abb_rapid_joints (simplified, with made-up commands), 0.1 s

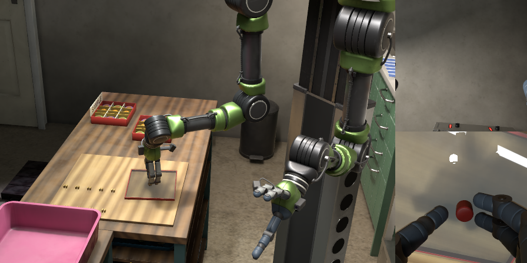R joints 11 -12 103 -40 -93 -87, 358 -345 38, 0 0 -100, 26 97 0, 26, tips 0 -22 146, 12 21 147, -12 21 147. L joints 20 -15 135 0 -69 0, 531 384 363, 94 34 0, 0 0 -100, 126, tips 0 75 145, 12 -74 147, -12 -74 147. Torso joints 708. Base. Camera 1175 1027 1023, -53 -72 -45, -81 58 3
T_ROB_R: MoveAbsJ [10.7,-12.3,103.1,-39.9,-93.0,-87.1], v10, fine, tool0;
T_ROB_R: g_MoveTo 25.9;
T_ROB_R: Set_thumb [0.0,-22.1,145.7];
T_ROB_R: Set_index [11.5,20.8,146.8];
T_ROB_R: Set_middle [-11.5,21.1,147.1];
T_ROB_L: MoveAbsJ [19.9,-15.3,134.6,0.0,-69.0,0.2], v10, fine, tool0;
T_ROB_L: g_MoveTo 126.1;
T_ROB_L: Set_thumb [0.0,75.2,145.4];
T_ROB_L: Set_index [11.5,-74.0,146.6];
T_ROB_L: Set_middle [-11.5,-74.0,146.6];
Set_torso [707.8];
Set_base [0.0,0.0,0.0];

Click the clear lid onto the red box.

T_ROB_R: g_MoveTo 14.2;
T_ROB_R: Set_thumb [0.0,-16.1,145.7];
T_ROB_R: Set_index [11.5,14.8,146.8];
T_ROB_R: Set_middle [-11.5,15.1,147.1];
T_ROB_L: Set_index [11.5,-74.1,146.5];
T_ROB_L: Set_middle [-11.5,-74.1,146.5];
Set_base [-0.2,0.1,0.0];
